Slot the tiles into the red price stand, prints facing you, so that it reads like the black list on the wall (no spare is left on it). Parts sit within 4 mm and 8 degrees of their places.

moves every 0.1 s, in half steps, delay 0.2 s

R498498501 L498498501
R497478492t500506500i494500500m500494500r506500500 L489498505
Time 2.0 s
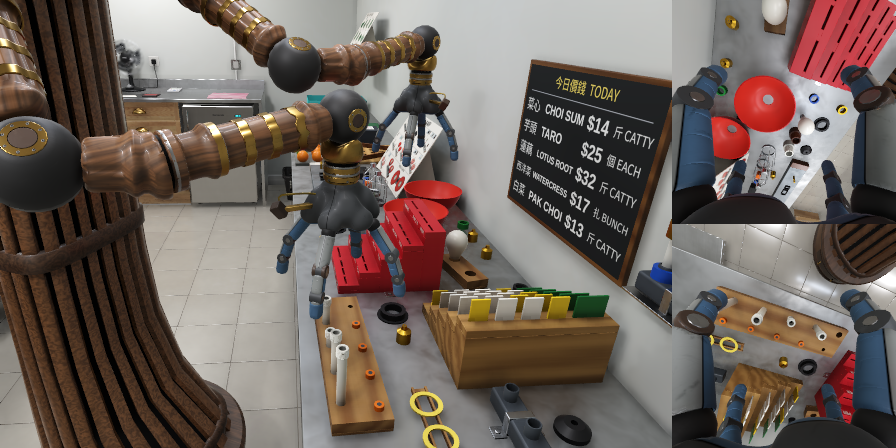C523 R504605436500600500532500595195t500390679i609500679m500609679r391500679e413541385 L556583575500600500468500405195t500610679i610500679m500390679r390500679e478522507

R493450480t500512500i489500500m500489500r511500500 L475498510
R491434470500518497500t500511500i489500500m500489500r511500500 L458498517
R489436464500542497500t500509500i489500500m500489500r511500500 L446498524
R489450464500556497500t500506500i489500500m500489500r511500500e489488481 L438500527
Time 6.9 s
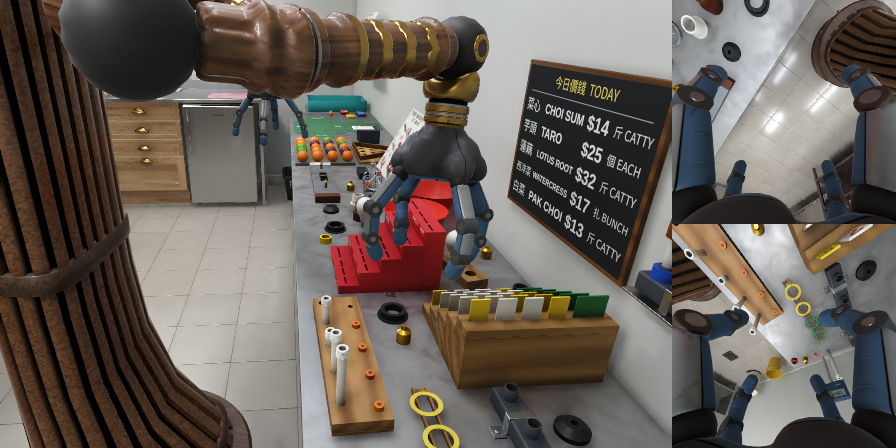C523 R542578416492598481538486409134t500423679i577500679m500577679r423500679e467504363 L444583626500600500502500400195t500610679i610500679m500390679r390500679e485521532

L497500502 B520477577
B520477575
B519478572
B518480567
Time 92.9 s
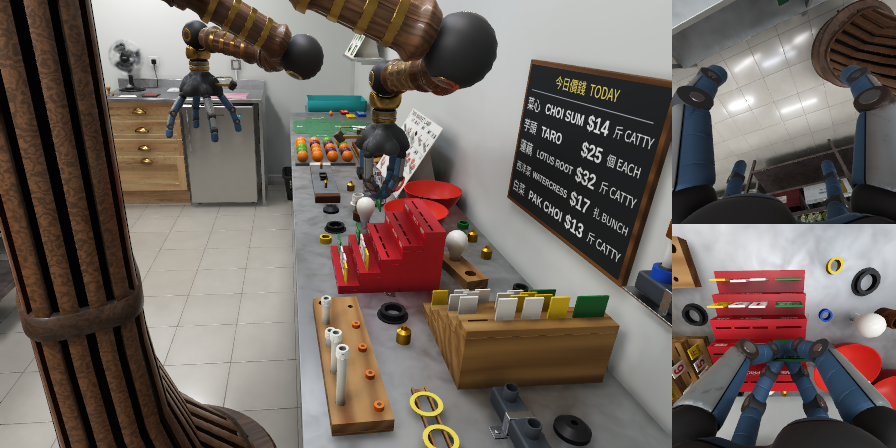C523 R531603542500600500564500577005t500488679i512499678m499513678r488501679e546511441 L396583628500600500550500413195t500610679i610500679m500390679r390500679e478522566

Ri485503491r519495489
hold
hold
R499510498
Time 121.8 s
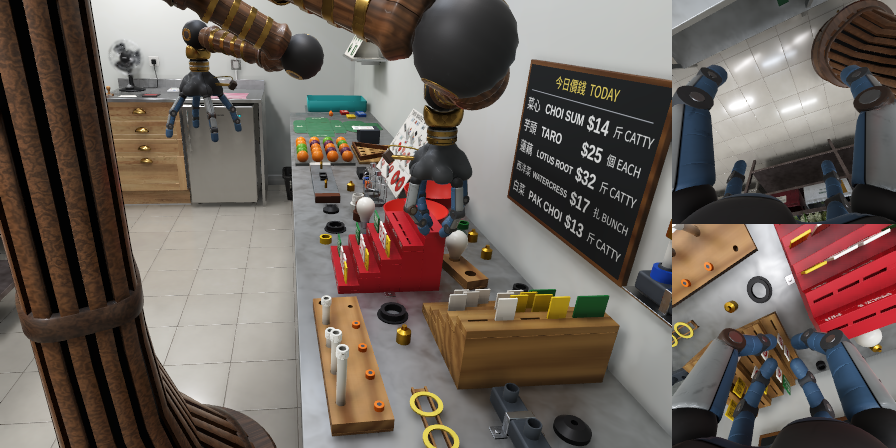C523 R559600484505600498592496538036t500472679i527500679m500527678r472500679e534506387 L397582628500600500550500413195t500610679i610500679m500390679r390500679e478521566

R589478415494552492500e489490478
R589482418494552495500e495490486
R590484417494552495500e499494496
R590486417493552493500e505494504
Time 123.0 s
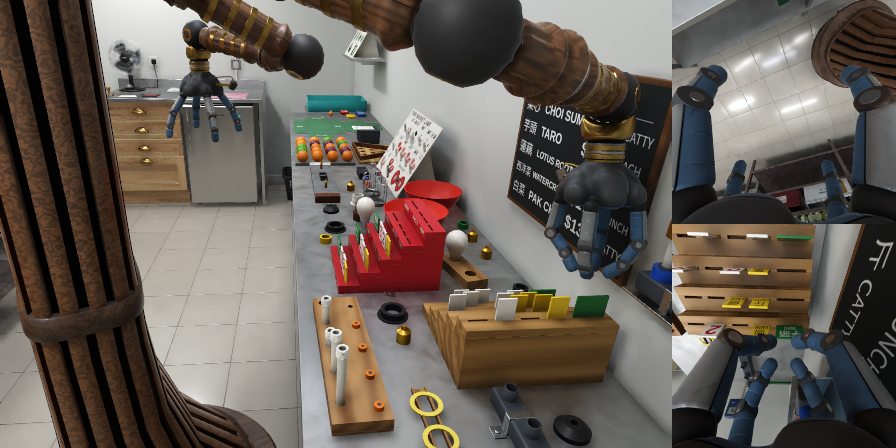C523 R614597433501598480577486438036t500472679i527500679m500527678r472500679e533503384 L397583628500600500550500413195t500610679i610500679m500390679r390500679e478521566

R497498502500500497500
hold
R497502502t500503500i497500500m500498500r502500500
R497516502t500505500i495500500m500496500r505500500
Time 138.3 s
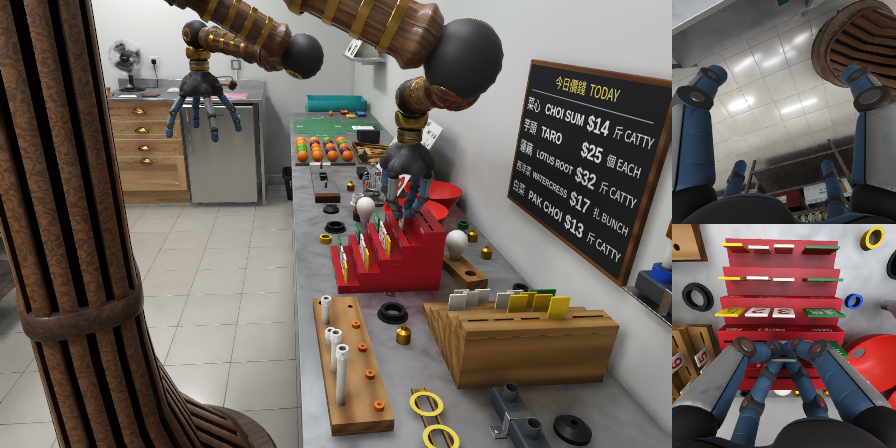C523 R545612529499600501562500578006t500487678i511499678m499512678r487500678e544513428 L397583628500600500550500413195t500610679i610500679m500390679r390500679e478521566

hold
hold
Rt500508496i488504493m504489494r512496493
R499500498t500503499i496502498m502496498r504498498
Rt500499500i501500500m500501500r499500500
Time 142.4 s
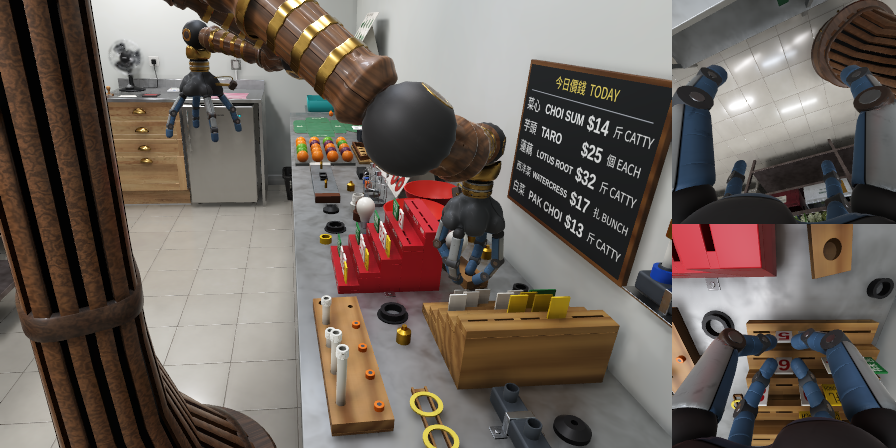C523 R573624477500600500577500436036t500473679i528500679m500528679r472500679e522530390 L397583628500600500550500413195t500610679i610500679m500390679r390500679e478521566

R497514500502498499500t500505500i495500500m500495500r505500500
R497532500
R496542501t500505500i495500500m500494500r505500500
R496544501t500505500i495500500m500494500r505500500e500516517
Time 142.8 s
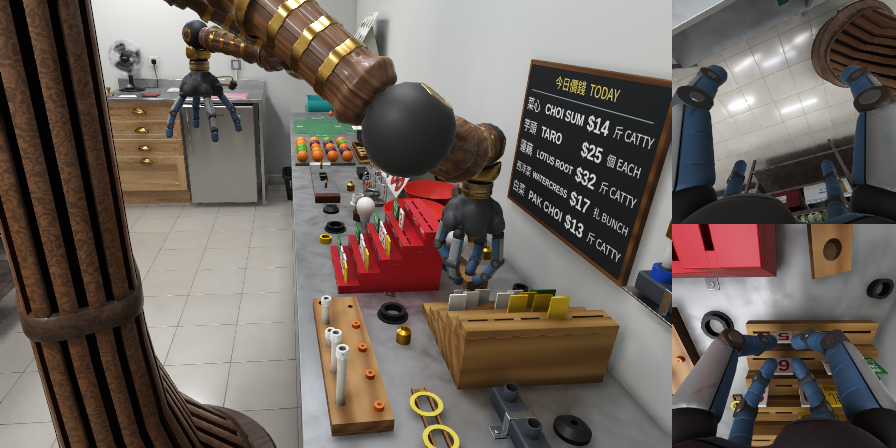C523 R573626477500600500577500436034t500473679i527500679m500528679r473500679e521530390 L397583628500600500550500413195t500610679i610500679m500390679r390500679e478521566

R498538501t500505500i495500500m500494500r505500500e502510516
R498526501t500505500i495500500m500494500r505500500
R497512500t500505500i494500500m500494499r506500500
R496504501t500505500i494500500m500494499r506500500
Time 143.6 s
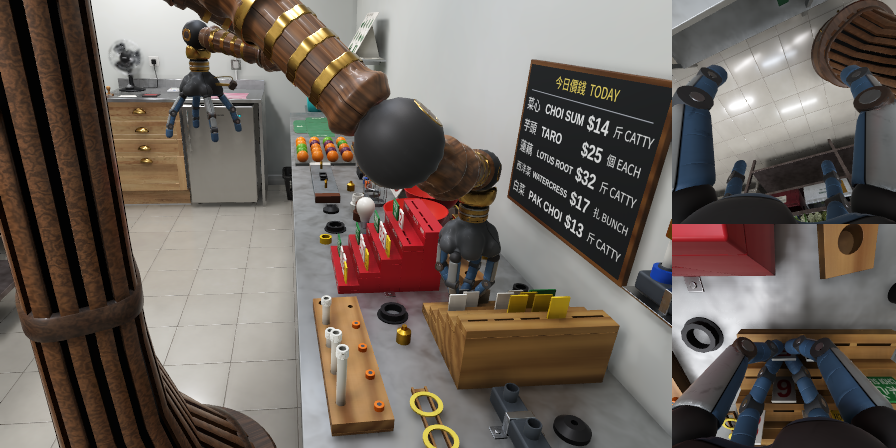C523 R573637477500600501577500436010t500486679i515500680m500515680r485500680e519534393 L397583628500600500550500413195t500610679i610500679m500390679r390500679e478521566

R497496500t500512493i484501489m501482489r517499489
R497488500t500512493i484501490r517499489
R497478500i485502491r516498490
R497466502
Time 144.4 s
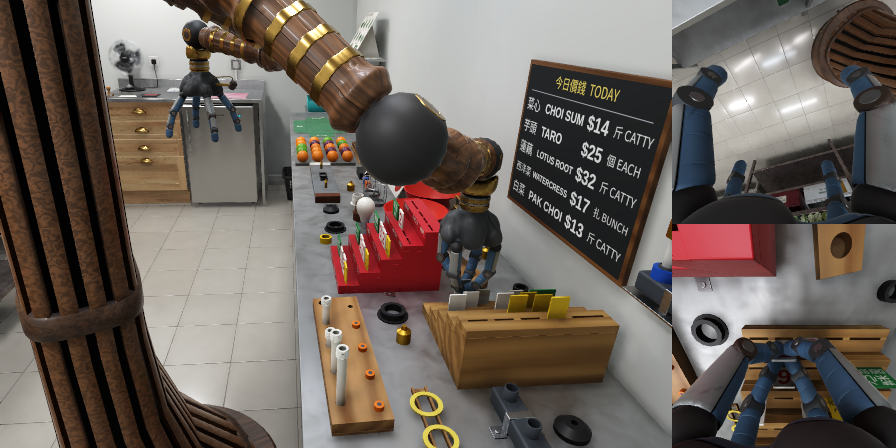C523 R573629478500600501578500437005t500488678i512499678m499512678r488501678e520532391 L397583628500600500550500413195t500610679i610500679m500390679r390500679e478521566

R466390549498448501500e548440513
R456402563498434501500i485503491r516496490e554440528
R450418572498424501500e553444541
R450434575498420501500e550450550
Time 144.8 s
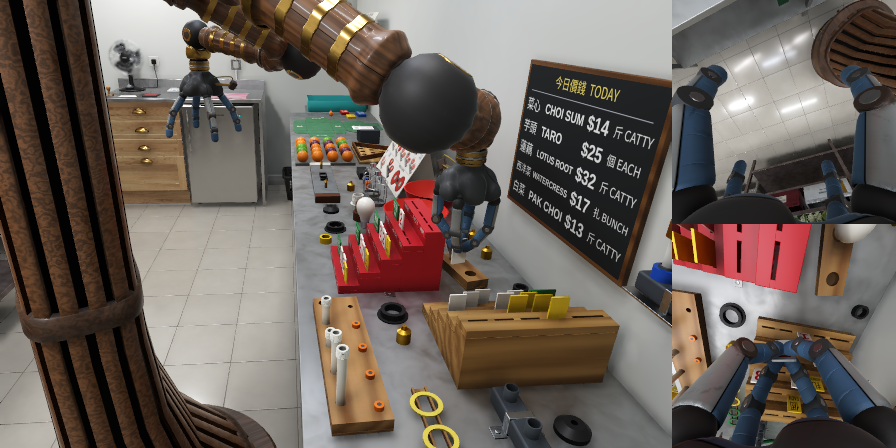C523 R569607484501600501591500458005t500488678i512499678m499512678r488501678e527520388 L397583628500600500550500413195t500610679i610500679m500390679r390500679e478522566

R448450576500420500500e548454557
R449464573500422500500e543460560
R448478571500422500500e537470567
R449490570501422502500i486504491m503485491r516495490e532478570
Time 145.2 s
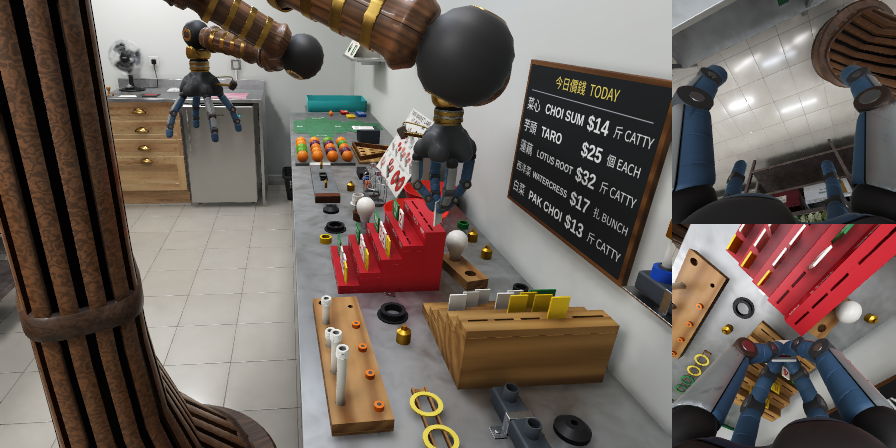C523 R558592499501600500599499516005t500488678i512499678m499512678r488501678e538508397 L397583628500600500550500413195t500610679i610500679m500390679r390500679e478521566

R455508564501432502500e526488568
R465524551500444500500
R478530531500466500500
R488528511500486500500
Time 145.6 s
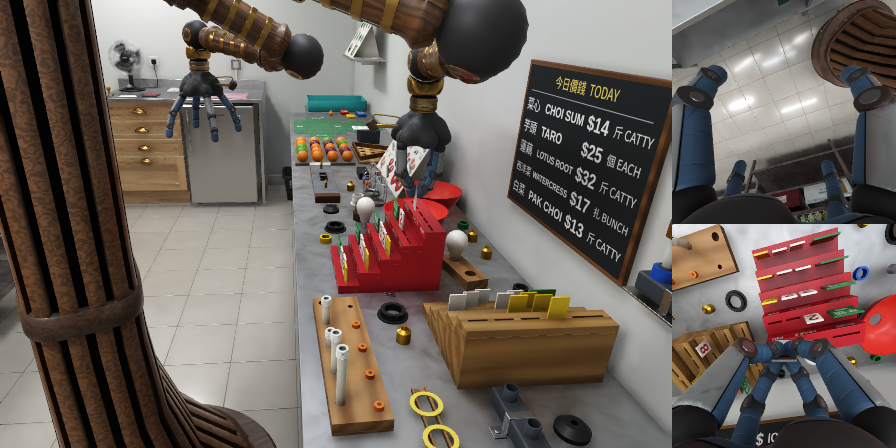C523 R547591516500600500571499570005t500488678i512499678m499512678r488501678e546503414 L397583628500600500550500413195t500610679i610500679m500390679r390500679e478521566

R496518501
hold
hold
Ri486505492m504485491r516494490
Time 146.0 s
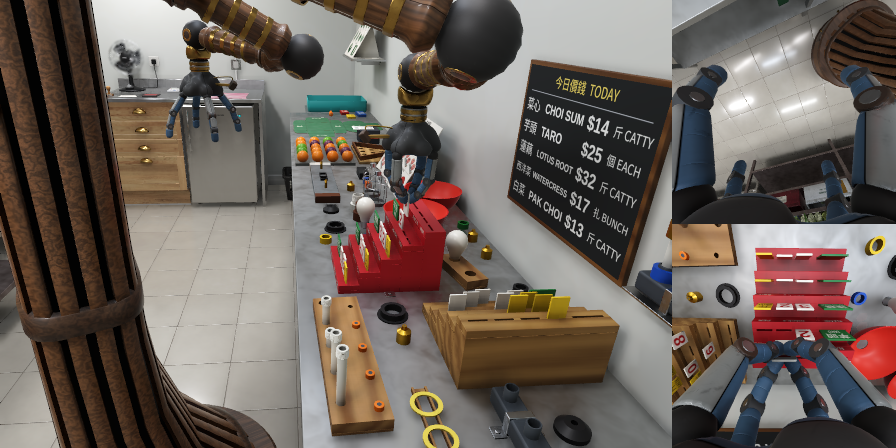C523 R545596519500600500562500578005t500488678i512499678m499512678r488501678e546505416 L397583628500600500550500413195t500610679i610500679m500390679r390500679e478521566

hold
hold
hold
R498498497
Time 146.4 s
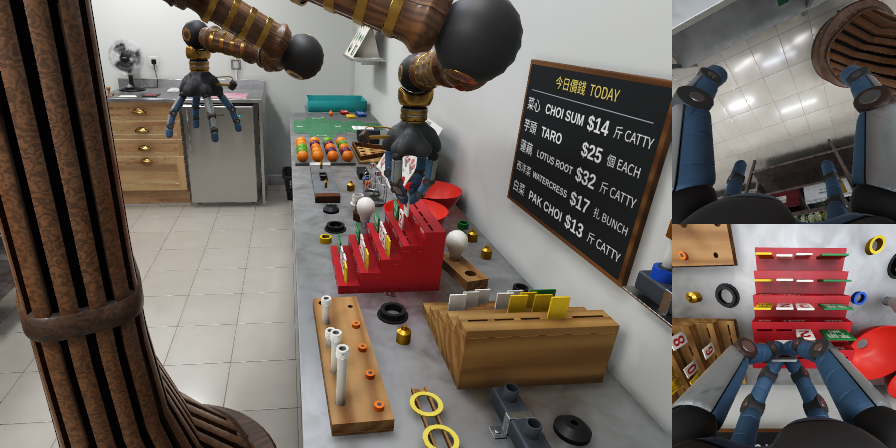C523 R545596519500600500563500578005t500488678i512499678m499512678r488501678e545505416 L397583628500600500550500413195t500610679i610500679m500390679r390500679e478521566

hold
hold
Ri486506492r516493490
hold
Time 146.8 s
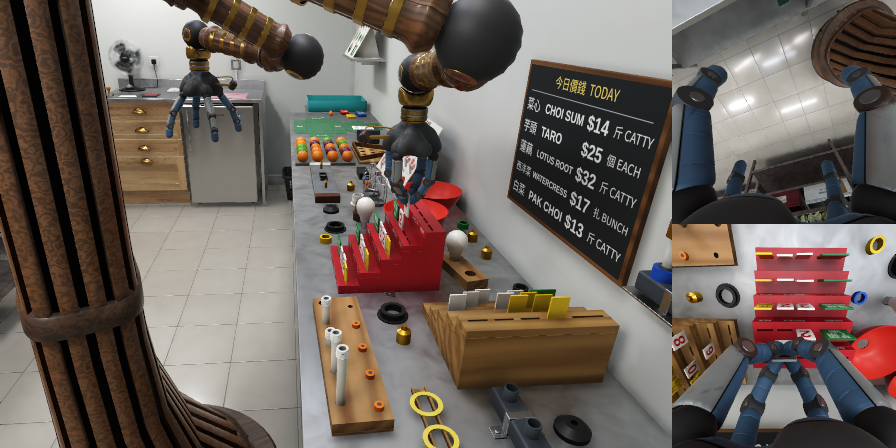C523 R545596518500600500563500578005t500488678i512499678m499512678r488501678e545505416 L397583628500600500550500413195t500610679i610500679m500390679r390500679e478521566

R498508501500502500500
R500526503500504503500
R498538501498502504500
R500540500
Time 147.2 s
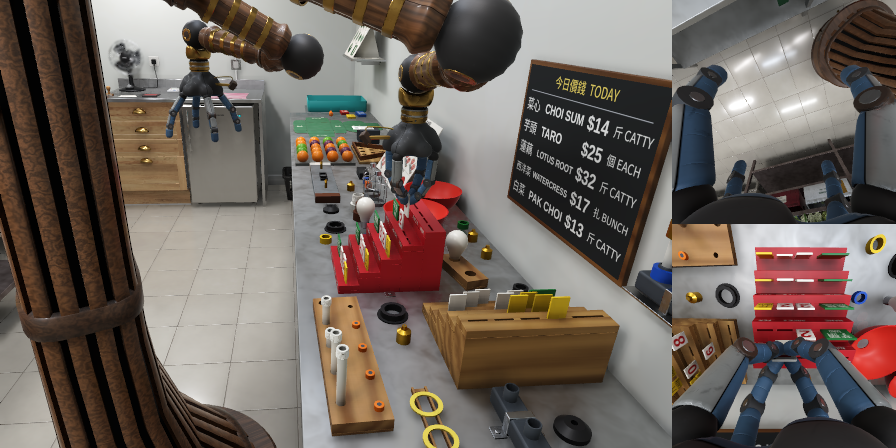C523 R545597518500600500563500577005t500488678i512499678m499512678r488501678e545505416 L397583628500600500550500413195t500610679i610500679m500390679r390500679e478521566

R498534501e496514512
R497526500t499511494m505485491r516492490e499508508
R497520500
R497516500
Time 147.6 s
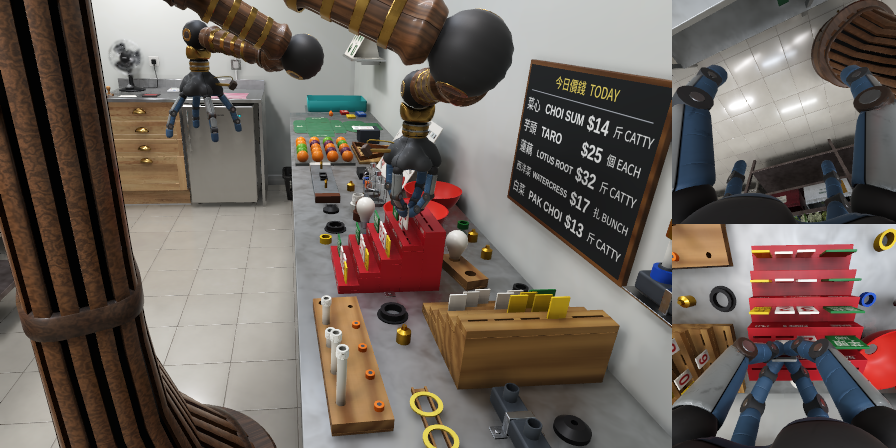C523 R545606519498600499564502577005t500488678i512499678m499512678r488501678e544510418 L397583628500600500550500413195t500610679i610500679m500390679r390500679e478521566

R497516500
R497518500
R497514500
Rt499511493i486507491m506485491r516491490
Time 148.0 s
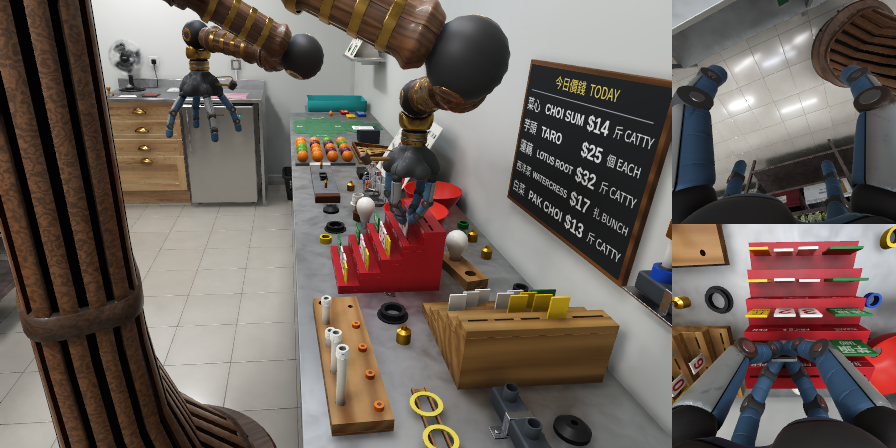C523 R546610519498600499564502577005t500488678i512499678m500512678r488501678e543512418 L397583628500600500550500413195t500610679i610500679m500390679r390500679e478521566

hold
R497498500
hold
Rt500506497i493504496m503492496r508496495
R497500500t500500501i499500500m500499500r501500500
Rt500499500i501500500m500501500r499500500
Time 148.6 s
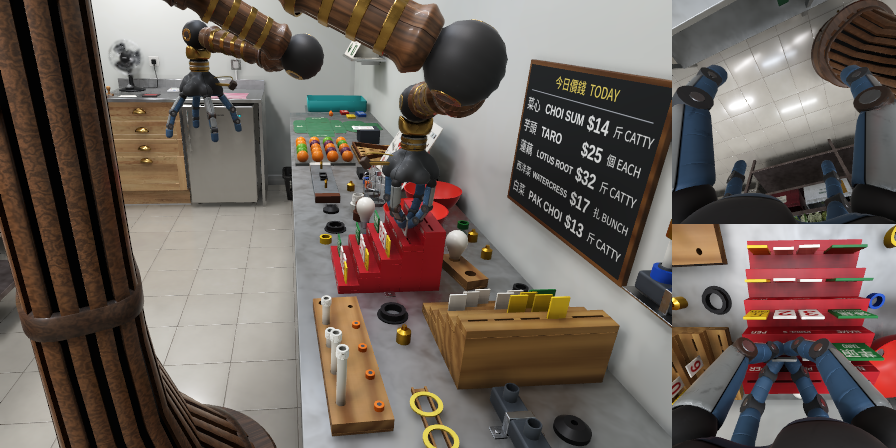C523 R545612519498600499564501577005t500488678i512499678m500512678r488501678e543513419 L397583628500600500550500413195t500610679i610500679m500390679r390500679e478521566

Rt500498500i502500500m500502500r499500500
Rt500498499i502501499m501502499r498499499
Rt500497499i503501499m501503499r498499499
R497490500t500491500i510501500m501510500r490499500
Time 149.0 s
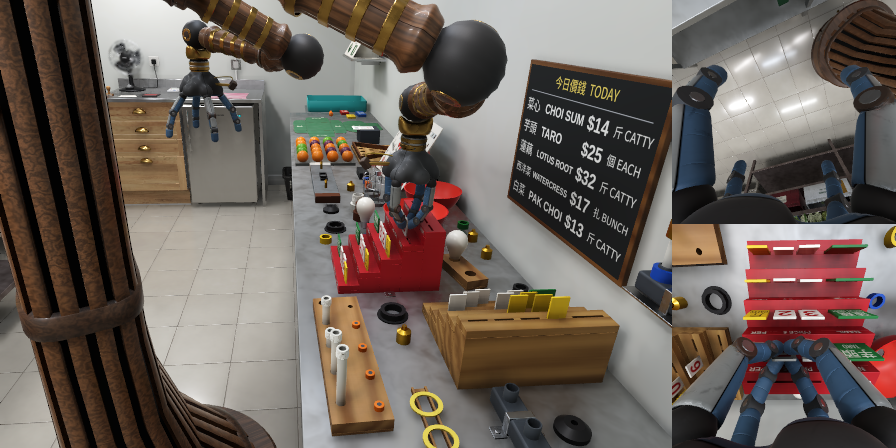C523 R545612519498600499564502577009t500486679i514499678m499514678r486502679e543513419 L397583628500600500550500413195t500610679i610500679m500390679r390500679e478521566

R497476500t500487500i514501501m501514501r486499500
R499464498500502500500t500490501i511501501m500510501r489499501
R499454496500504500500e509476496
R510450476500514500500i502500501
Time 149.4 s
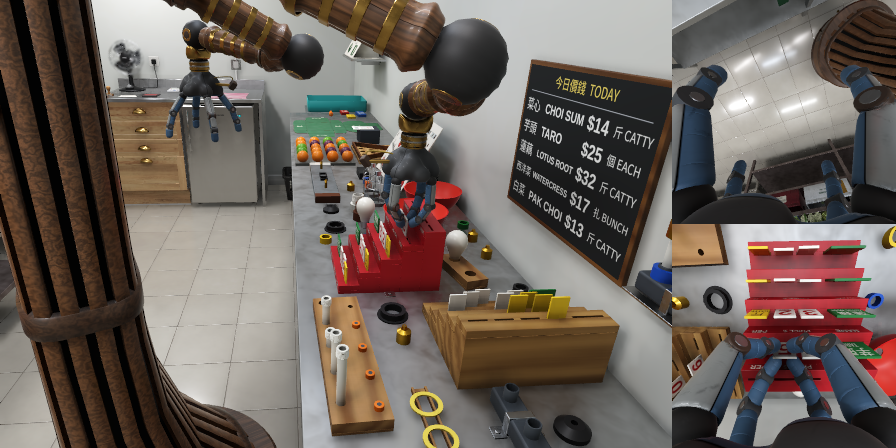C523 R545609519499600499564501577030t500475678i524500678m500525678r476500678e543511418 L397583628500600500550500413195t500610679i610500679m500390679r390500679e478521566

R526454447500530500500
R540466421500544500500
R551474403500554500500e474492415
R555480395500560500500e468492413
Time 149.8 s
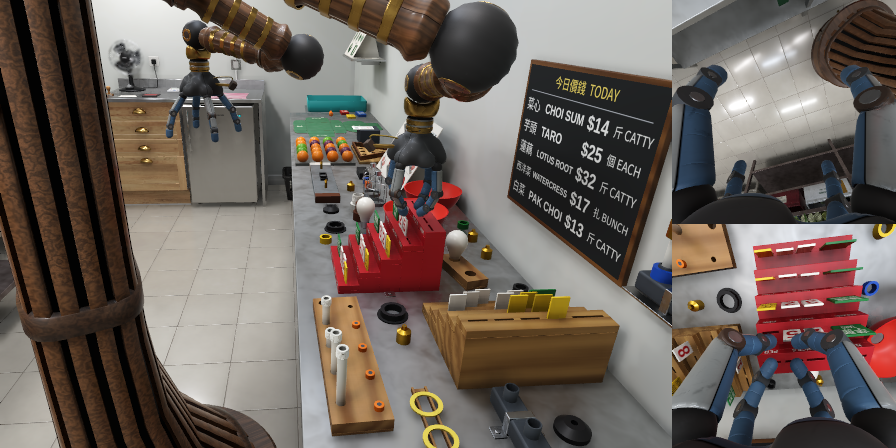C523 R550599511499600500576501565036t500472679i528500679m500527678r473500679e542508406 L397583628500600500550500413195t500610679i610500679m500390679r390500679e478522566

R557486394499562498500e461500417
R555492395499562498500e459504424
R555496395499562498500e457508432
R555498395499562498500e457506440
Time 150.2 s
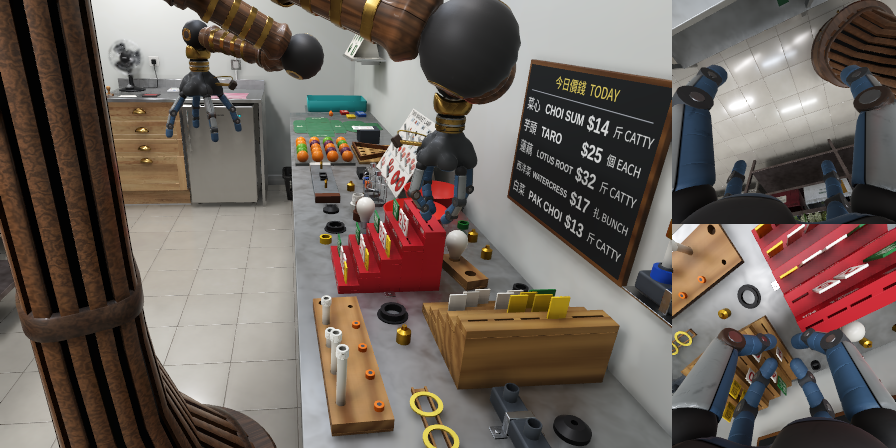C523 R563596488499600501597501525036t500472679i528500679m500527678r473500679e533507386 L397582628500600500550500413195t500610679i610500679m500390679r390500679e478521566

R554502393499562498500e460504447
R554506393499560498500
R554512396499560498500
R551518405500556500500e470514475
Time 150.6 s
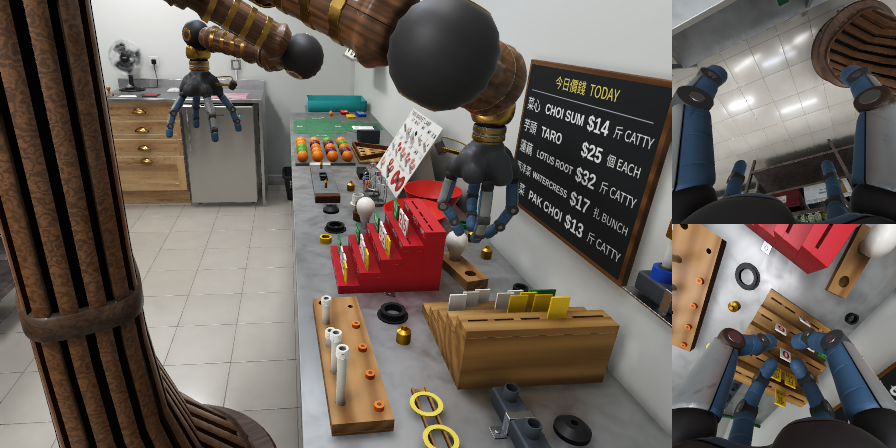C523 R574596467500600501599500483036t500472679i528500679m500527678r472500679e525508376 L397583628500600500550500413195t500610679i610500679m500390679r390500679e478521566

R543524418497548500500
R532526441497534500500
R516528467499520498500
R504520485499510498500
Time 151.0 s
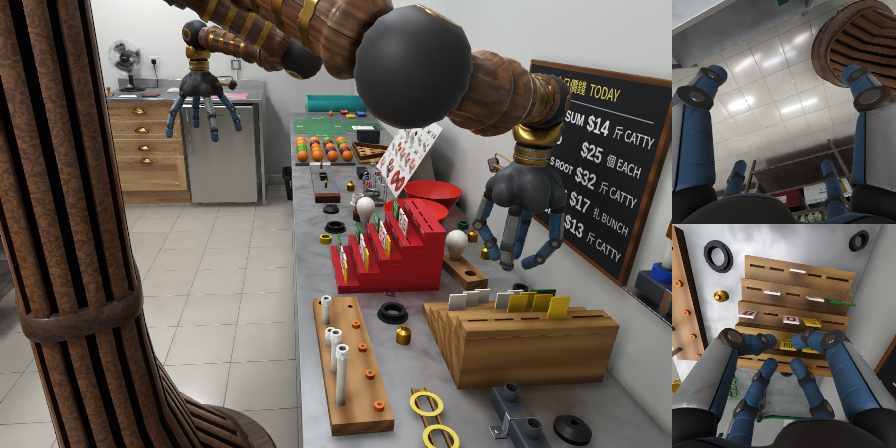C523 R586600446500600501583501444036t500472679i528500679m500527678r472500679e517511368 L397582628500600500550500413195t500610679i610500679m500390679r390500679e478521566

R499508496
hold
hold
hold
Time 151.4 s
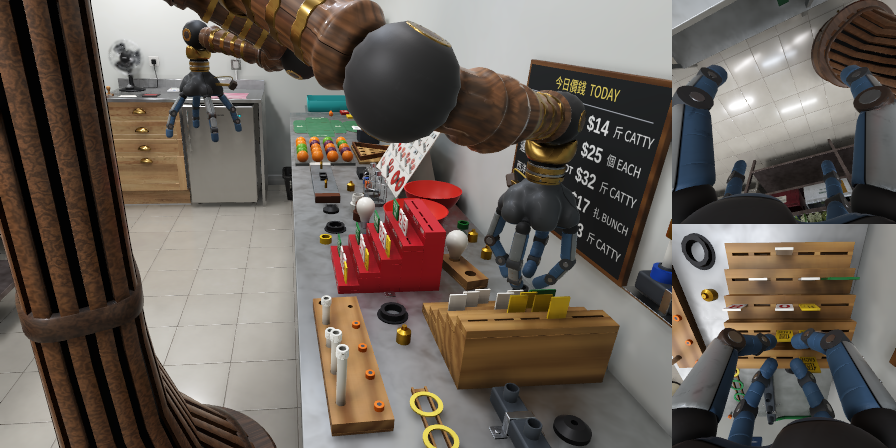C523 R588605441500600500577500436036t500472679i528500679m500527678r472500679e515514368 L397583628500600500550500413195t500610679i610500679m500390679r390500679e478521566

hold
hold
R497496502
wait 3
R497514502t500505500i495500500m500496501r505500500
R497532502
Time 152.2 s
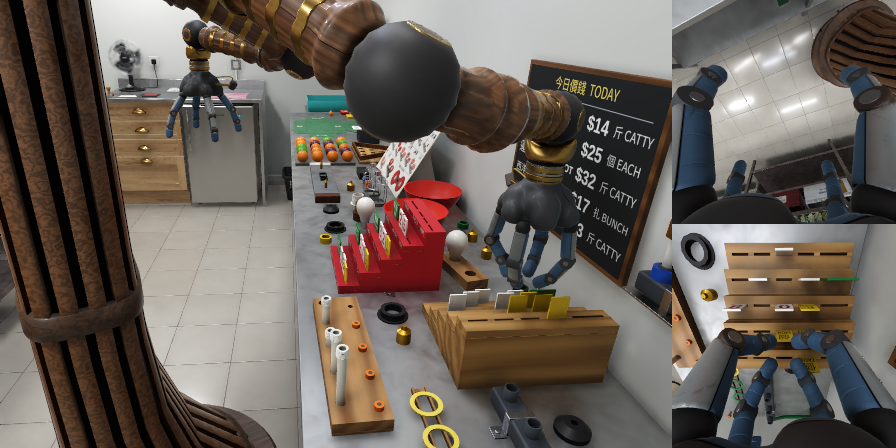C523 R588605441500600500577500436036t500472679i528500679m500527678r472500679e516514368 L397583628500600500550500413195t500610679i610500679m500390679r390500679e478521566

R498544504t500505500i494500500m500496500r505500500e503518515
R498546501t500505500i494500500m500494500r505500500e503516515
R498538501t500505500i494500500m500494500r505500500e502516513
R497524500t500505500i494500500m500494500r505500500
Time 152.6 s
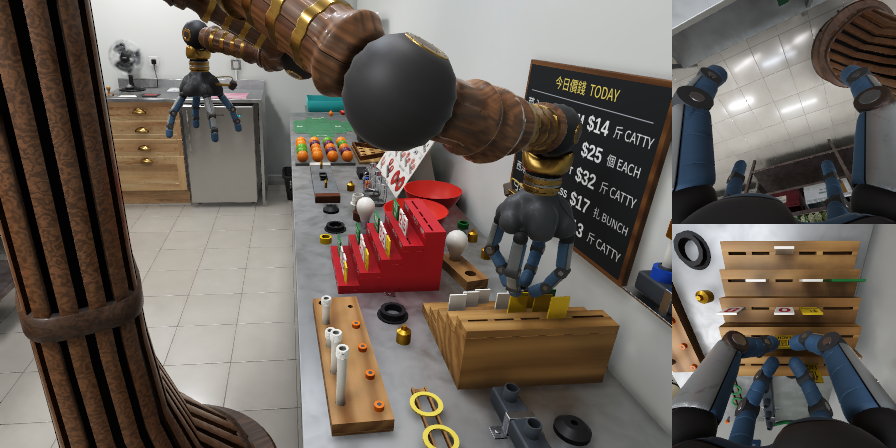C523 R588611441500600500577500436028t500477679i523500679m500524679r477500679e515517370 L397583628500600500550500413195t500610679i610500679m500390679r390500679e478522566

R496512501t500505500i494500500m500494500r506500500
R496504501t500505500i494500500m500494500r505500500
Rt500505500i493500500m500494500r506500500
Rt500505500i493500499m500493499r506500500
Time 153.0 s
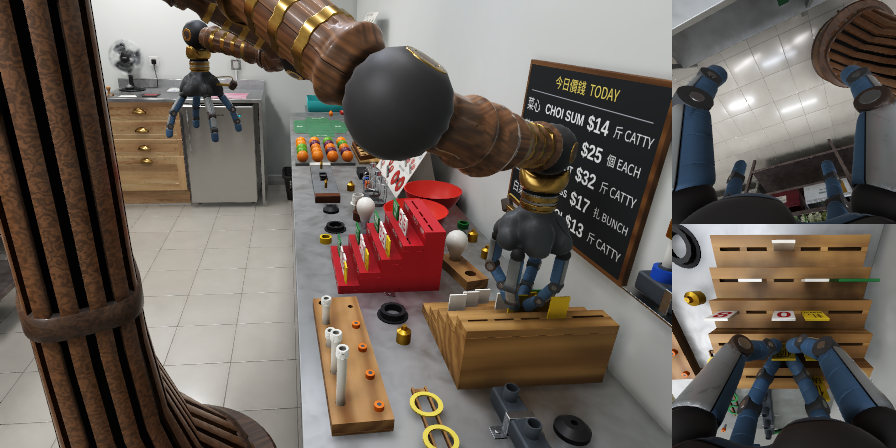C523 R588618441500600500577500436015t500483679i517500680m500518679r482500679e515520372 L397583628500600500550500413195t500610679i610500679m500390679r390500679e478522566

Rt500503498i494500496m501494496r506500497
Rt500507495i488501492m501487492r512499492
R497494500t500511492i482501488m501482488r518499488
R497488500r517499489
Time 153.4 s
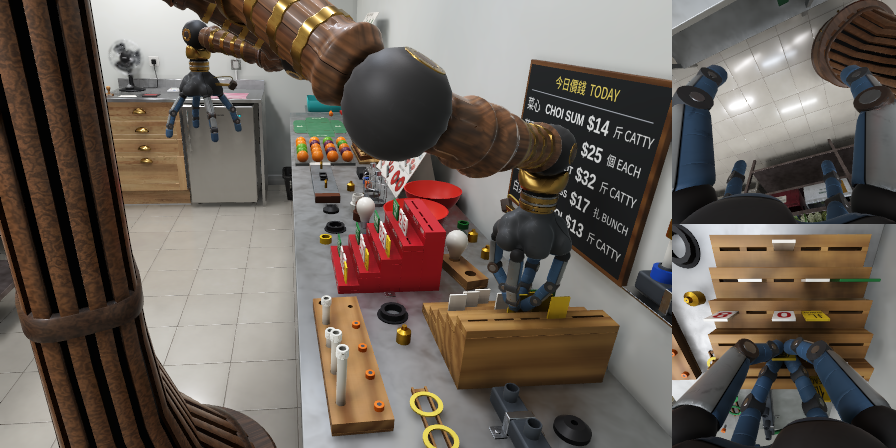C523 R588618441500600500577500436008t500486680i513499681m499514680r486501681e515520372 L397583628500600500550500413195t500610679i610500679m500390679r390500679e478522566

R498478501
R497466502
R493450507500496500500r516498490
R485440518500488500500i483502489e513470494
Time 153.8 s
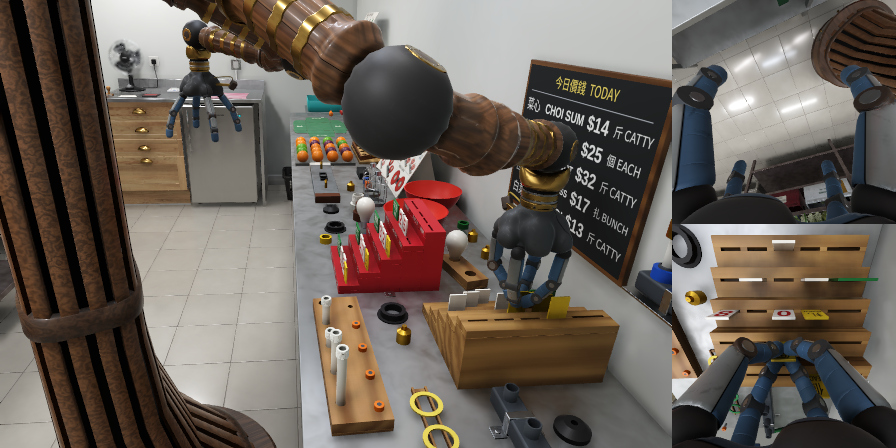C523 R589616441500600500577500436005t500487678i512499679m499512678r487501678e515519371 L397583628500600500550500413195t500610679i610500679m500390679r390500679e478522566

R469440546500470500500e522464499
R450442575500450500500e531466512
R438450595500436500500e539468524
R435456605500430500500e545472537
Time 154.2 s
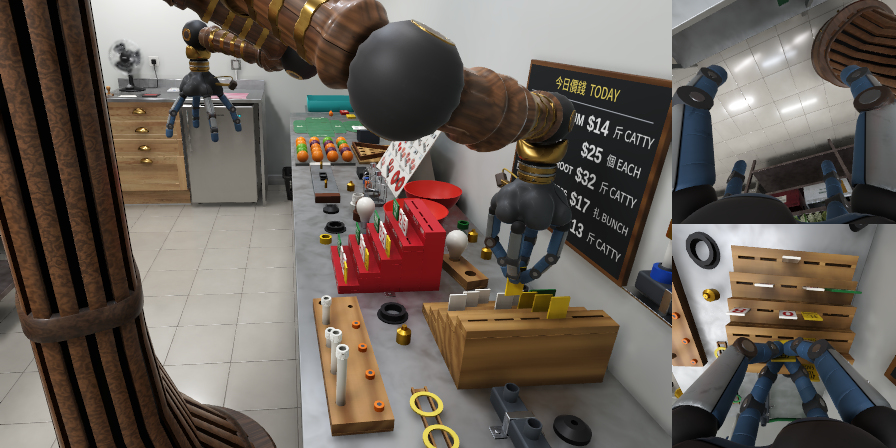C523 R584603448500600500586500450005t500487678i512499678m499512678r487501678e519511370 L397583628500600500550500413195t500610679i610500679m500390679r390500679e478522566

R431464610498428501500e551476547
R428472610498426501500i484503490m502484490r516497490e553478558
R428476610501426502500e554480567
R428480610501426502500e553484575
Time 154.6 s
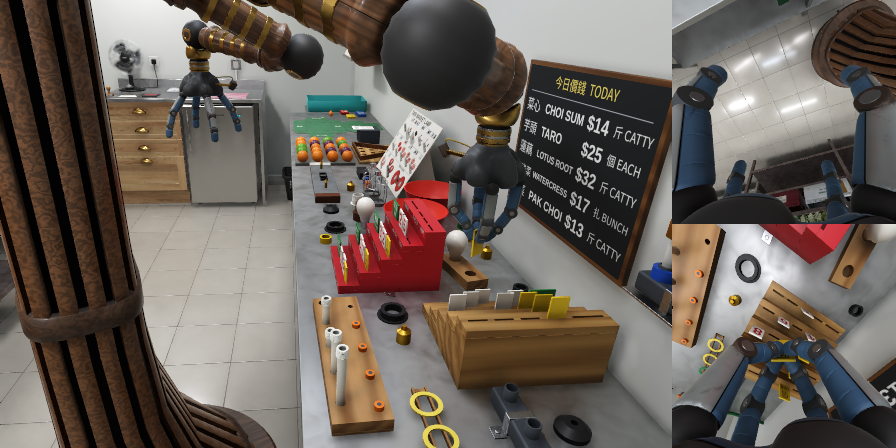C523 R572595468501600500600499494005t500487678i512499678m499512678r487501678e526506376 L397583628500600500550500413195t500610679i610500679m500390679r390500679e478521566

R430488608500426500500e553488585
R433494603500430500500e548490589
R442506588501440502500e537498584
R455516568501454502500
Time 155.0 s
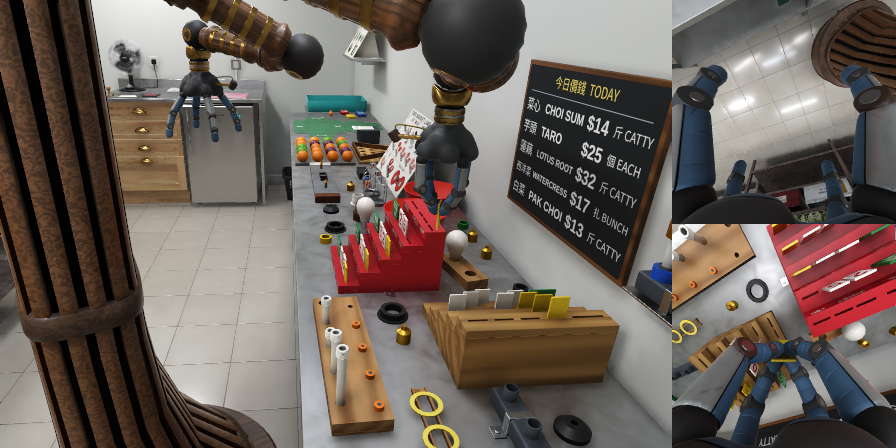C523 R557591492501600500587499549005t500487678i512499678m499512678r487500678e537502391 L397583628500600500550500413195t500610679i610500679m500390679r390500679e478521566

R473524541501474502500
R485524518500488500500
R492514503i484504490m503484490r516496490
R497504500
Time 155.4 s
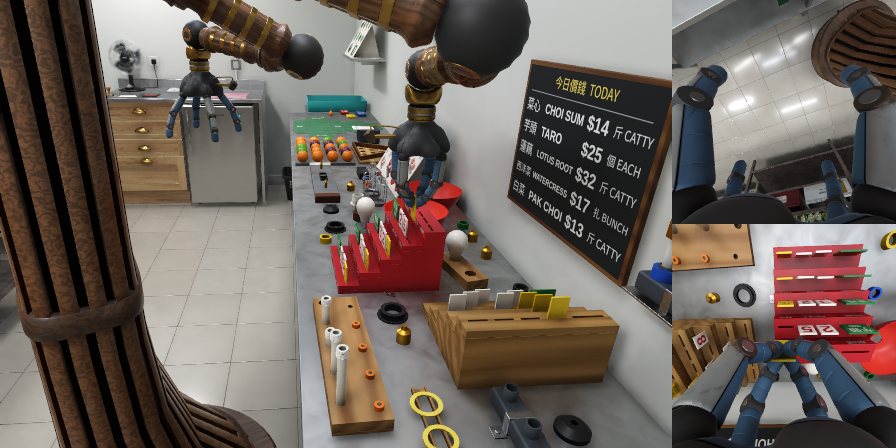C523 R547595508500600499564500577005t500487678i512499678m499512678r487500678e543503406 L397583628500600500550500413195t500610679i610500679m500390679r390500679e478521566

hold
R499498498
hold
hold
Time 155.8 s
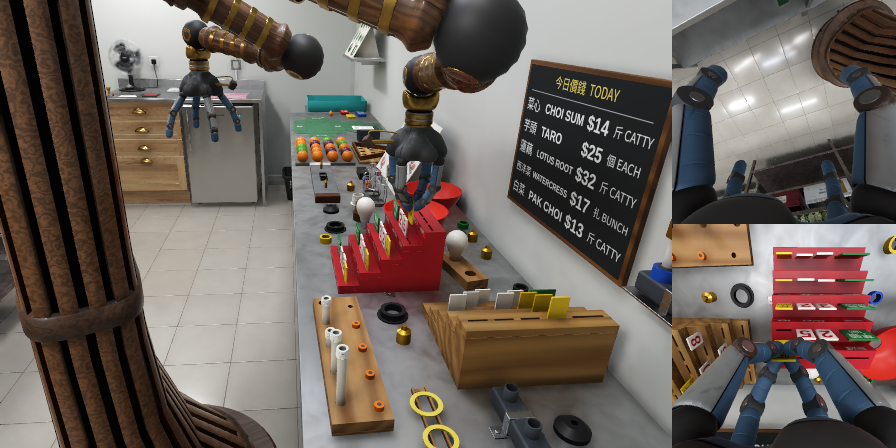C523 R546596508500600500563500578005t500487678i512499678m499512678r487500678e543504406 L397583628500600500550500413195t500610679i610500679m500390679r390500679e478521566

hold
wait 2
R499516498501500502500m504485491r516495490
R499534498502498503500
R497542500
